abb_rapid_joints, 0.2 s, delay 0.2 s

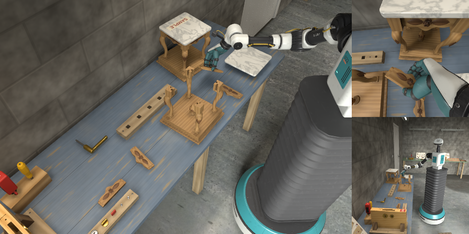R joints 2 43 92 42 -65 79, 463 -450 135, 26 59 -77, 44 -78 -45, 42, tips 15 18 124, 21 74 125, 4 75 126, -13 71 122, -28 70 109. Torso joints 457. Base. Camera 676 765 1268, -2 -62 -79, -100 3 0
MoveAbsJ [1.7,43.3,92.2,42.5,-65.0,78.6], vmax, fine, tool0;
g_MoveTo 42.0;
Set_thumb [15.0,17.8,124.4];
Set_index [21.0,74.5,125.4];
Set_middle [3.7,75.1,125.5];
Set_ring [-12.5,70.6,121.5];
Set_little [-27.5,70.0,109.5];
Set_torso [457.2];
Set_base [0.0,0.0,0.0];

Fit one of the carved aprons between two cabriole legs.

MoveAbsJ [3.7,47.8,94.1,57.4,-67.9,91.3], vmax, fine, tool0;
g_MoveTo 27.1;
Set_thumb [16.0,50.9,114.4];
Set_index [20.3,54.8,120.5];
Set_middle [3.9,62.4,121.6];
Set_ring [-12.3,65.6,120.5];
Set_little [-27.5,69.9,109.4];
Set_base [0.1,-0.1,0.0];
